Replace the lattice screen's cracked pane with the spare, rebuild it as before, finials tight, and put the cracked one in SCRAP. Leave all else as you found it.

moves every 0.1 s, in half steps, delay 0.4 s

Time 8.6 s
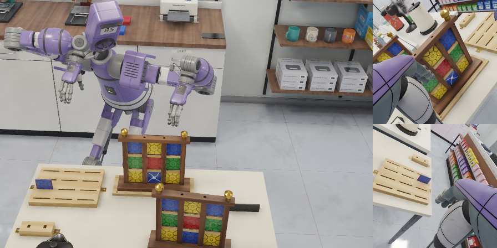C536 R391777683500600500464500407096t515488623i521606624m504606625r487607622e325730716 L503778651500600500536500593096t515512623i521394624m504394625r487393622e537780721

hold
R500496500 L500496500
R500486500e499504488 L500486500e497500488
R500472502e501500484 L500472502e497492482
R500460500e503488488 L500460500e497480480
R500450500498500500500e503480492 L500450500500500500500e497472478
R500448502e504472496 L500448500498500500500e497466482
R500452502e504468500 L500452502e497464490
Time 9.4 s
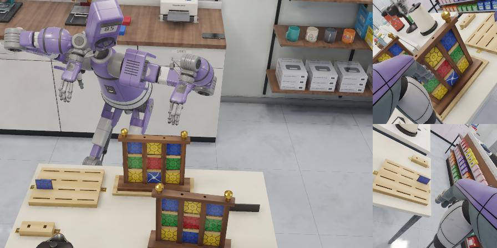C536 R391775684500600500464500407096t515488623i521606624m504606625r487607622e325730715 L503775651500600500536500593096t515512623i521394624m504394625r487393622e536780720

R500456500e504466502 L500456502e500462494
R500458500e504466502 L500458500e500462496
R500456500e504462504 L500456500e500460494
R500454500e504460506 L500454500e500460496
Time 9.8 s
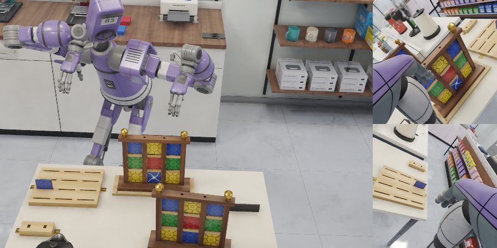C536 R391763684500600499464499407096t515488623i521606624m504606625r487607622e326726713 L503764651500600499536501593096t515512623i521394624m504394625r487393622e536774715

R500456500e502460508 L500454500e500458498
R500456500498500500500e503460510 L500454500e500458500
R500456500e503460510 L500456500e500458502
R500462500e503464512 L500462500e500460504
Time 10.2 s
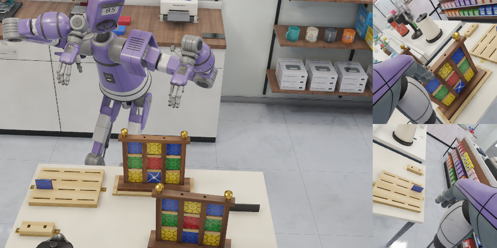C536 R391753684500600499464499407096t515488623i521606624m504606625r487607622e326718714 L503754651500600499536501593096t515512623i521394624m504394625r487393622e535765714

R500470498502500500500e501468514 L500470498e500464506
R500484498e501482510 L500484496e498476504
R498500496502500500500e498502502 L500500496502500500500e498494500
Le498502496
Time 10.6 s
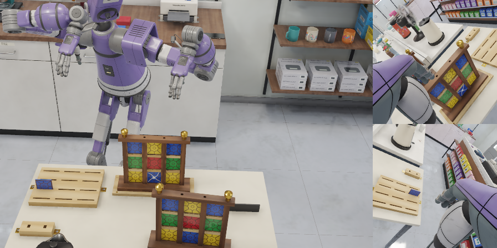C536 R391743684499600498464498407096t515488623i521606624m504606625r487607622e327709716 L503744651500600499536501593096t515512623i521394624m504394625r487393622e535755713

hold
L500494502
R500498502500500500500
hold
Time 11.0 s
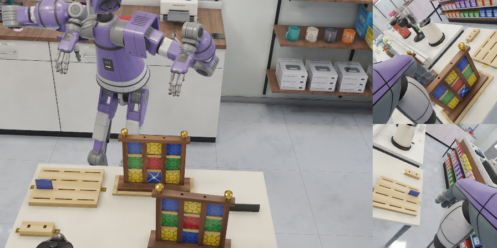C536 R391741683500600500464500407096t515488623i521606624m504606625r487607622e327705718 L503742651500600501536499593096t515512623i521394624m504394625r487393622e535750714

R500498500 Lr500502500
Li501500500m501500500r500520501
Li502500500m502500500r501551487
Li502500500r502562457
Lr502541448
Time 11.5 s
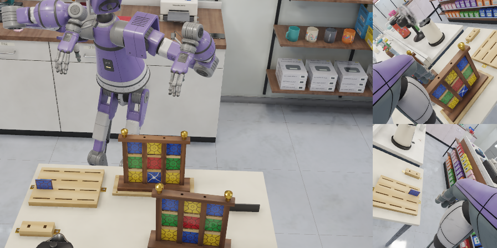C536 R391741683500600500464500407096t515488623i521606624m504606625r487607622e327706718 L503742651500600500536500593096t515512623i521394624m504394625r487393622e535750714

Lr502515463
Lr501500484
Lr500500494
hold
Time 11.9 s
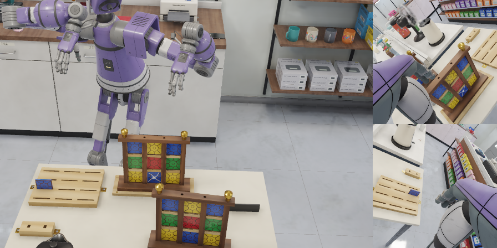C536 R391741683500600500464500407096t515488623i521606624m504606625r487607622e327706718 L503741651500600500536500593096t515512623i523395624m506394625r488446606e535750714

Rr500499500
Ri501500500m501500500r500480501
Ri502500500m502500500r501448487
Ri502500500r502438457
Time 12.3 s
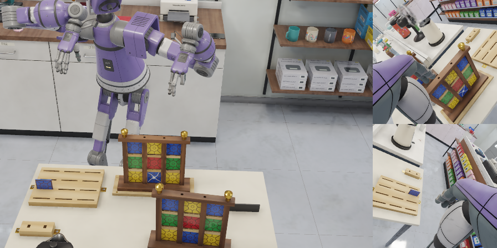C536 R391741683500600500464500407096t515488623i521606624m504606625r487607622e327706718 L503741651500600500536500593096t515512623i523394624m506394625r490460567e535750714

Rr502459447
hold
Rr501498487
Rr501500495
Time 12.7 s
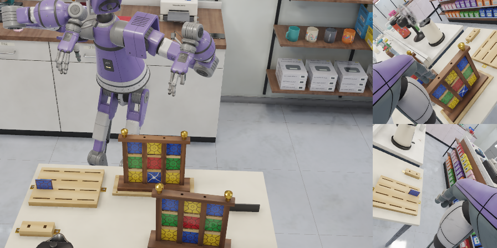C536 R391741683500600500464500407096t515488623i522605624m505606625r488581621e327705718 L503741651500600500536500593096t515512623i523394624m506394625r490460566e535750714

Rr500500497
L498500500
L496502498500502500500
L494506494502504502500
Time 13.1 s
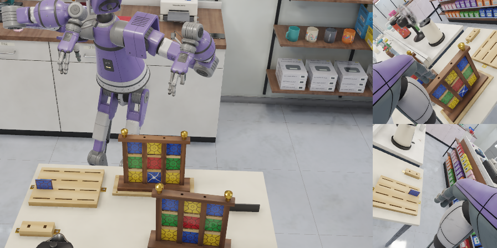C536 R391741683500600500464500407096t515488623i523606624m506606625r490540569e327705718 L503741651500600500536500593096t515512623i523394624m506394625r490460566e535750714

L490510493502506504500e496508492
L485514491502508506500e493514490
L481516489502510506500e493514490
L475518488502514508500e491514487
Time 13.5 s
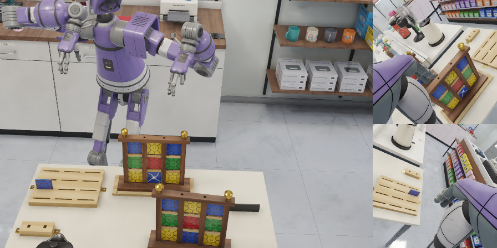C536 R391741683500600500464500407096t515488623i523606624m506606625r490540567e327705718 L503742651500600500537500593096t515512623i523394624m506394625r490460566e535750714

L469518484503516510500e489516483
R500500500 L465520482503516510500e489514483
L459522481503518510500e487516481
L455522481501520512500e483520477
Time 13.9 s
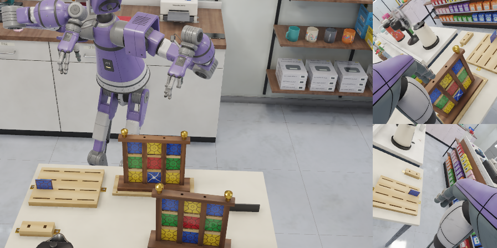C536 R391741683500600500464500407096t515488623i523606624m506606625r490540566e327705718 L499744649497600502542499591096t515512623i523394624m506394625r490460566e534752712

L447522479501524512500e482516475
L438522478501526512500e480514471
L434518478501526512500e476514467
L429516480501526512500e474512466
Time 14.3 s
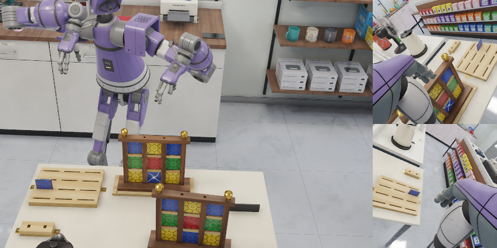C536 R391741683500600500464500407096t515488623i523606624m506606625r490540566e327706718 L491749645490599506554501584096t515512623i523394624m506394625r490460566e531755708

L423514483499528512500e472510464
L419512483499528512500e472506462
L415510485499530510500e469500458
L413508487499530510500e467496458
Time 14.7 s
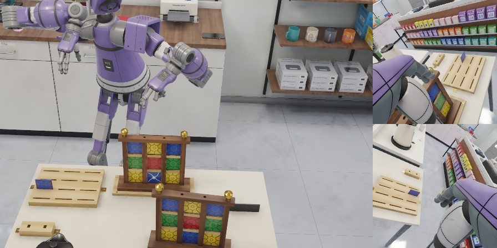C536 R391741683500600500464500407096t515488623i523606624m506606625r490540566e327705718 L478754641482598510569505573096t515512623i523394624m506394625r490460566e527758701

L411504492497530508500e467490458
L414502495496528506500e467486460
L414500497496526504500e467480460
L416498497494526504500e468474462
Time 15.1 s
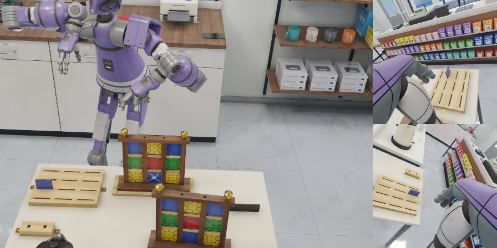C536 R391741683500600500464500407096t515488623i523606624m506606625r490540566e327706718 L460756638477596514582511556096t515512623i523394624m506394625r490460566e520758692

L422500501494524502500e468470466
L426500503494522498500e468466468
L434500502494522496500e470462470
L442502502494520496500e472460472
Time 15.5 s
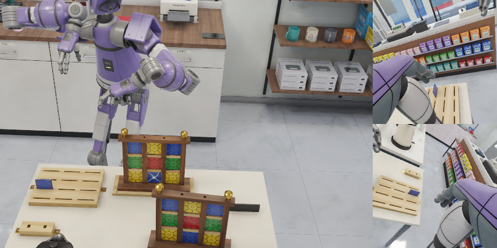C536 R391741683500600500464500407096t515488623i523606624m506606625r490540566e327706718 L440757637477596517592516536096t515512623i523394624m506394625r490460566e512755683

L448502499492516495500e477458477
L454502499492514495500e479456481
L464500498492512493500e479458485
L470502496492510493500e481458487
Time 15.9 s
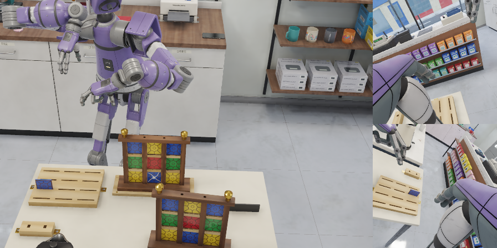C536 R391741683500600500464500407096t515488623i523606624m506606625r490540566e327705718 L424757637481597517597516518096t515512623i523394624m506394625r490460566e505748675

L477502491492506493500e485458491
L483504491492506493500e486460493
L487498491490506493500e488460497
L491500489492502493500e488466497
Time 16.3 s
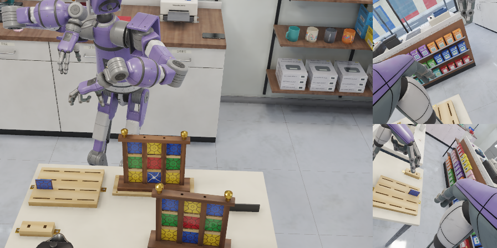C536 R391741683500600500464500407096t515488623i523606624m506606625r490540566e327705718 L414757637487598513599512505096t515512623i523394624m506394625r490460566e499738671

L495500488494502492500e492470499
L497500490494502494500e494474500
L501500490494500494500e494476500
L501498492496500496500e498482502
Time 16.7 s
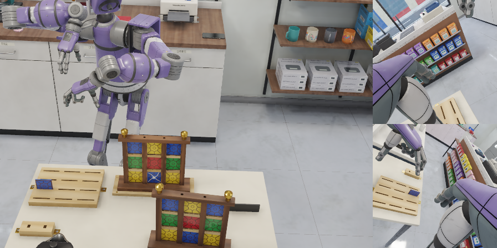C536 R391741683500600500464500407096t515488623i523606624m506606625r490540566e327705718 L410757635494600507600506500096t515512623i523394624m506394625r490460566e496729669

L500502496498500498500e498490500
L500498496498500498500e498492500
hold
hold
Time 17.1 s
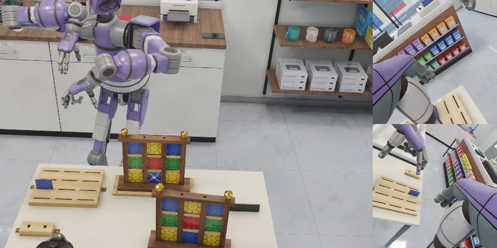C536 R391741683500600500464500407096t515488623i523606624m506606625r490540566e327705718 L410757632499600502600501499096t515512623i523394624m506394625r490460566e494723669

hold
hold
hold
hold
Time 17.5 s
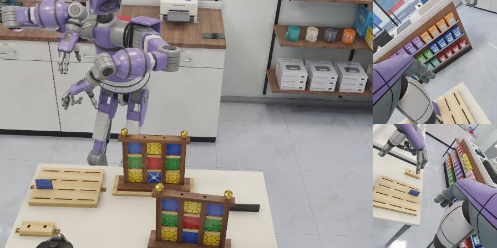C536 R391741683500600500464500407096t515488623i523606624m506606625r490540566e327706718 L410758631500600501600500499096t515512623i523394624m506394625r490460566e493721669

R504504502502502496500
R508508505505504488500e494502504
R515512511509504481500e488504507
R519514515512508473500e487506509
R525518518516512465500e485508511
R532514524519516459500e477508515
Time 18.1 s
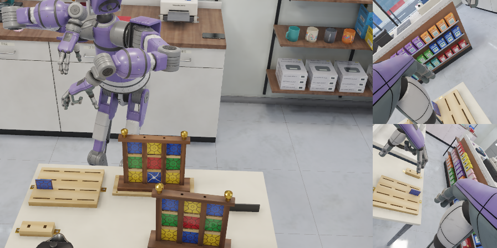C536 R392741684502600501463502407096t515488623i523606624m506606625r490540566e327706718 L410757631500600500600500499096t515512623i523394624m506394625r490460566e493721669

R536514530525520452500e477514515
R542506533531526448500e475512518
R546498537538532439500e469514524
R548488537546538435500e467520524
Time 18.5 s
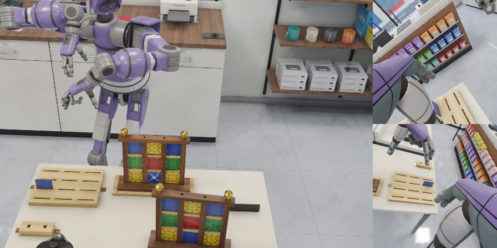C536 R398745688525596510459520411096t515488623i523606624m506606625r490540566e324707720 L410757631500600500600500499096t515512623i523394624m506394625r490460566e493721669

R548472533552544433500e470518526
R548456527560552428500e468520530
R543440519569556425500e466522532
R534430506579558423500e466524534
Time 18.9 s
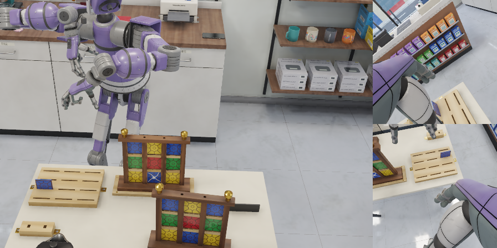C536 R409744696565573521458558430096t515488623i523606624m506606625r490540566e318710724 L410757631500600500600500499096t515512623i523394624m506394625r490460566e493721669

R523420487585560422500e472522532
R512412467587560424500e476516530
R499414448593558424500e483516521
R488420431595554424500e487514515
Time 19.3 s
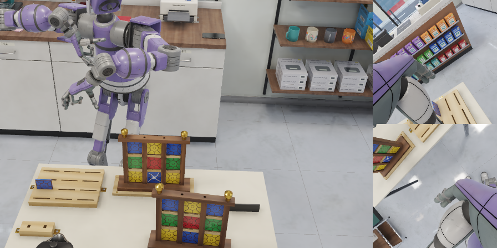C536 R421732700598517509485597482096t515488623i523606624m506606625r490540566e312714730 L410758631500600501600500499096t515512623i523394624m506394625r490460566e493721669

R476434411595552424500e494508506
R467448396595552424500
R461470390592552430500 L500500500
R457494386590552432500
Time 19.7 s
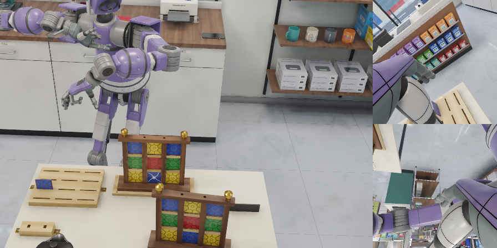C536 R422711690586471458546579540096t515488623i523606624m506606625r490540566e307717736 L410757631500600500600500499096t515512623i523394624m506394625r490460566e493721669

R451516389584554435500
R439538392582558437500
R432556406579558443500
R421572421575562445500
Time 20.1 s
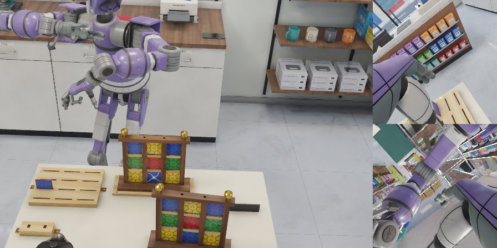C536 R413702665544482412590505543096t515488623i523606624m506606625r490540566e307717736 L410757631500600500600500499096t515512623i523394624m506394625r490460566e493721669

R408584438573568445500e511488489
R397590456569572448500e510480495
R388588477565574450500e504484502
R386586499559574452500e498492506
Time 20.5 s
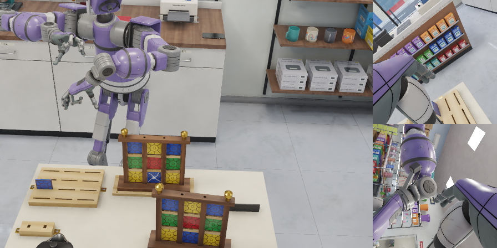C536 R397713643504531405585449487096t515488623i523606624m506606625r490540566e310714732 L410757631500600500600500499096t515512623i523394624m506394625r490460566e493721669

R387578517553574457500e495494510
R396568531548572461500e493496512
R410556540540566465500e495494512
R423550545534560470500e491494517
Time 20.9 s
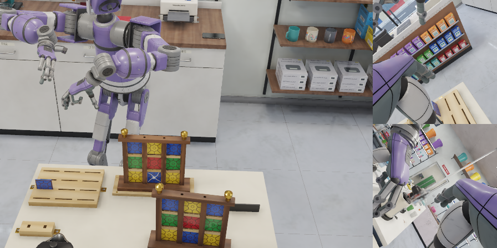C536 R373734636483576437537446424096t515488623i523606624m506606625r490540566e312712731 L410757631500600500600500499096t515512623i523394624m506394625r490460566e493721669

R437540544531550476500e491498515
R450528541525542480500e493498512
R462522536521536483500e495498510
R472518530517528487500e496500506
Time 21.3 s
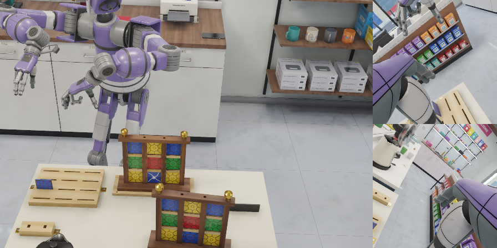C536 R351750645486596475478473406096t515488623i523606624m506606625r490540566e310711734 L410757631500600500600500499096t515512623i523394624m506394625r490460566e493721669

R481510521512520493500e498498504
R489508513508512496500
R496500504
hold
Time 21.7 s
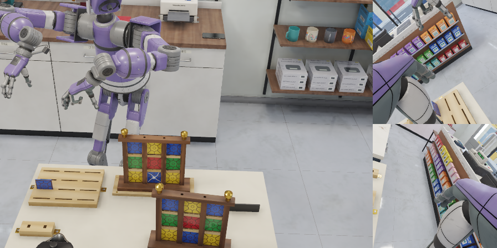C536 R342756655497600496448495415096t515488623i523606624m506606625r490540566e308711737 L410757631500600500600500499096t515512623i523394624m506394625r490460566e493721669

R500500500
hold
hold
B500502501
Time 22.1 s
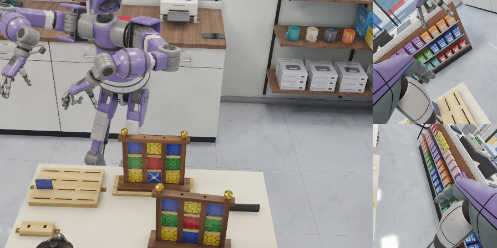C536 R340757658500600500441500419096t515488623i523606624m506606625r490540566e307711738 L410757631500600500600500499096t515512623i523394624m506394625r490460566e493721669

B500505504
B501510508
B501515512
B501519515
B502523518
B502526520
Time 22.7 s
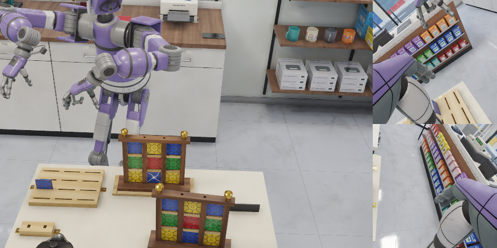C536 R342757657500600500442500418096t515488623i523606624m506606625r490540566e308711737 L412757631500600500600500499096t515512623i523394624m506394625r490460566e495721669

B502529523
B501533526
B501535527
B502535527
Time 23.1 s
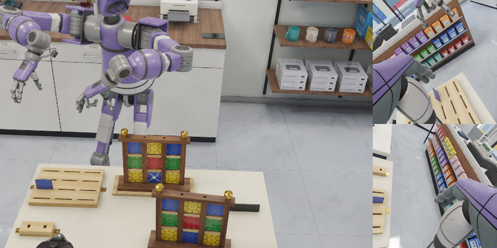C536 R356757649500600500446500416096t515488623i523606624m506606625r490540566e317711729 L427757626500600500600500504096t515512623i523394624m506394625r490460566e506721669

B502536528
B502537529
B502537529
B502536529
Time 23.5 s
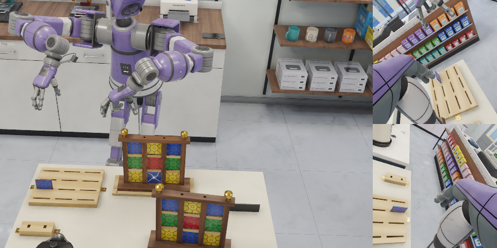C536 R379757638500600500453500412096t515488623i523606624m506606625r490540566e333711715 L452757622500600500599500512096t515512623i523394624m506394625r490460566e526721670

B502534527
B502532525
B502531524
B501528522
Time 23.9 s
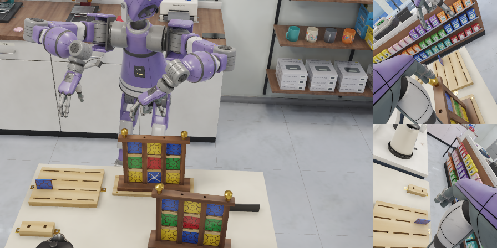C536 R406757629500600500461500408096t515488623i523606624m506606625r490540566e353711701 L480757618500600500598500521096t515512623i523394624m506394625r490460566e550721674

B501525519
B501521516
B501517514
B501512510
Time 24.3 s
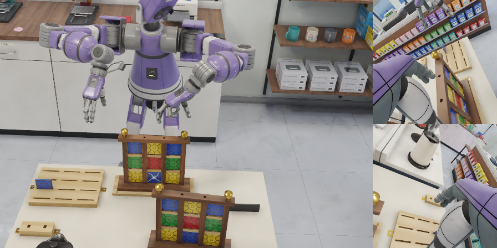C536 R429757622500600500468500405096t515488623i523606624m506606625r490540566e372711690 L504757618500600500596500529096t515512623i523394624m506394625r490460566e570721678

B501507506
hold
hold
hold
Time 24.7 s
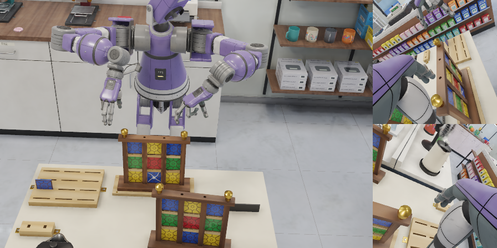C536 R444757619500600500473500404096t515488623i523606624m506606625r490540566e385711684 L519757618500600500594500533096t515512623i523394624m506394625r490460566e583721682

hold
hold
R504502498500506500500t500502501i500495501m500498500 L489508489500506500500t500498501i500505501m500502500
R504504496500516500500t500507501i500489501m500492500 L474518476500514500500t500493501i500511501m500508500
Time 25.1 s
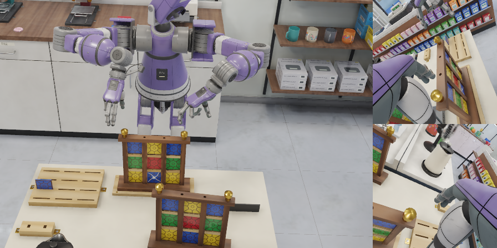C536 R446757619500600500474500404096t515488623i523606624m506606625r490540566e388711683 L521757618500600500594500534096t515512623i523394624m506394625r490460566e586721683

R505506492500524500500t500511501i501486501m500488500 L464528466500520500500t500489501i501514501m500512500
R509506487500532500500t500513501i501488500m500488500 L462534462498522500500t500487501i501512500m500512500
R513508487500536500500t500512500i500489500m500488500 L472538472498516500500t500488500i500511500m500512500
R513508489500536500500t500512500i500489500m500488500 L485536487500508500500t500488500i500511500m500512500
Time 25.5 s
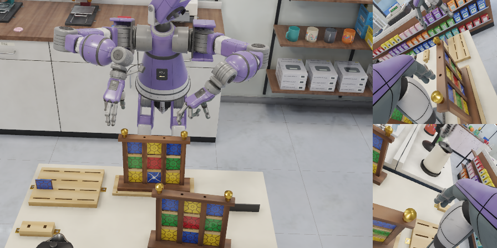C536 R446757619500600500470500405096t515489623i523602625m506605625r490540566e388711682 L519758617500600500595500531096t515511623i523398625m506395625r490460566e585721682

R513506491500534502500t500512500i500488500m500488500 L494534496t500488500i500512500m500512500
R513506489500534502500t500512500i500489500m501488500e547494477 L498528498t500488500i500511500m500512500
R511508487500536500500t500511500i500495500m501490500e545496479 L500518500t500489500i500505500m501510500
R511508489500536500500t500502500i500497500m500495500e543498481 Lt500498500i500503500m501505500
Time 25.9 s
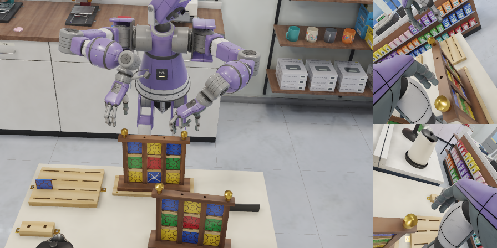C536 R448759616501600500448500415068t515504625i524586626m506589625r490540566e395711677 L512766610500600500598500517068t515496625i524414626m506411625r490460566e575725674

R511510489500536500500t500502500m500497500 Lt500498500m500503500
R511508489500534500500t500502499i500497499m500498499r500500499e545496485 Lt500498499i500503499m500502499
R511508489500532500500t501516497i499491498m500492498r500500497e545490489 Lt501485497i499509498m499508498r500500498
R509512491498528502500t500501500i500499500m500499500r501500500e544488491 Lt500499500i500501500m500501500r501500500
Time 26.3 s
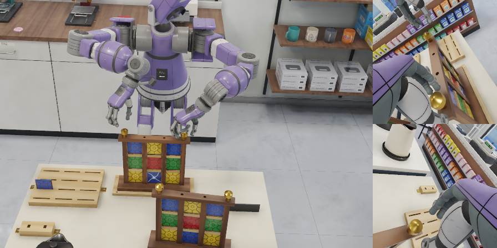C536 R451761614500600500427500432041t515518625i524574626m507575625r490540566e405710672 L512771610500600500599500517041t515482625i524426626m506425625r490460566e574728673

R506524494500520502500t500510498i500496499m500495499r500500499e534492494 Lt500491499i500504500m500504500r500500499
R504530496500512500500t499494501i500505501m500504501r500500501e520500495 Lt499506501i500495501m500496501r500500501
R502532498m500503501r500500501
R500532500i500504501
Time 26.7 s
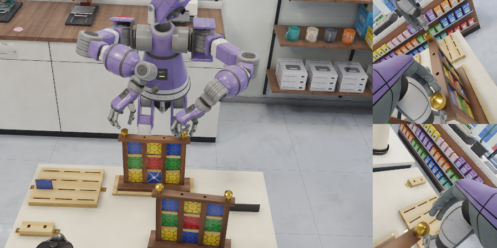C536 R453763611500600500412500453028t516526623i523568624m506570624r490540565e414709669 L512771610500600500599500517028t516474623i523432624m506430624r490460565e574728673

R500518500
R500508500
hold
hold
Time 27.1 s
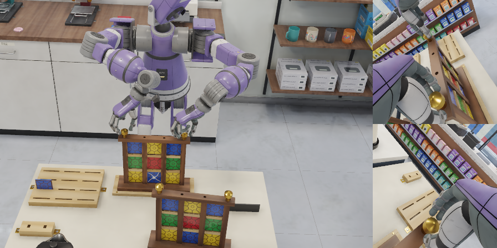C536 R454769611500600500408500460035t515522624i523572625m506572625r490540566e420709667 L512771610500600500599500517035t515478624i523428625m506428625r490460566e574728673

R500500500500498500500t500503500i500497500m500497500 L500502500500498500500t500497500i500503500m500502500
R500500500500494500500t500508500i500492500m500491500 L500502500500494500500t500492500i500508500m500508500
R500498500500492500500t500512500i500488500m500488500 L500500500500494500500t500488500i500512500m500512500
R500498500500492500500t500511500i500489500m500489500 L500498500500494500500t500489500i500511500m500512500
R500500500500494500500t500501500i500499500m500498499 L502500500500492500500t500497500i500500499m500505500e506490506
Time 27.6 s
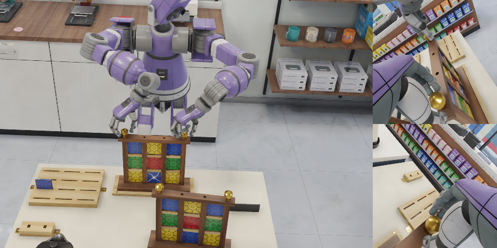C536 R454771610500600500408500460037t515521624i523573625m507573625r490540566e419711667 L512771610500600500599500517037t515479624i523427625m506427625r490460566e574728673

R502502500500488500500t501512496i499495497m499494496r500500498 L502500500500486500500t502488496i499506497m500504497r500500499
R502502500500458500500t503526490i498489495m499488493r500500497 L502502500500458500500t503475490i498512495m500509494r500500497
R500500500500426500500t504533486i497483494m499483492r500500497e435490524 L500500500500428500500t504471488i498516495m499513493e534462532
R500498502500416498500r500500497 L500498502498416500500r500500497
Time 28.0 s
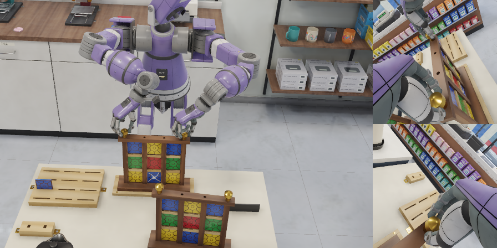C536 R454771610500600500410500455022t515528625i524564626m507565627r490540566e418710667 L512771610500600500598500521022t514473625i524435626m506436626r490460566e575728674

R498498502500416498500t502532486i497482494m499482492r500500497 L498498502500416500500t505470487i497518494m499515493r500500497
R500498500500418500500r500500497e430508532 L498498500500416502500t505469487
R500498500500416500500r500500497 L498498500500416502500r500500497e480446501
R500500500500414498500 L498498500500412500500r500499497
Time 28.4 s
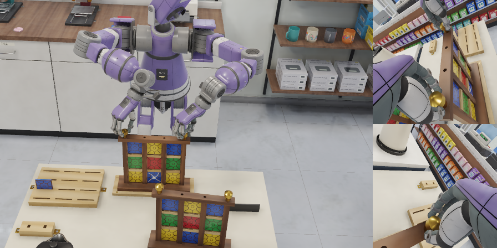C536 R454771610500600500429500429019t516530624i524564625m506565625r490540563e410709670 L512771610500600500586500551019t514470624i524435625m506436625r490460564e580723678

R498500500500414498500r500501497 L498498498500412500500
R500500500500414500500e461522522 L498498498500414500500r500499498e444474471
R500500498500414500500 L500498498500414500500
R500500500500414500500t501532486r500501499 L500500498500412500500r500499498
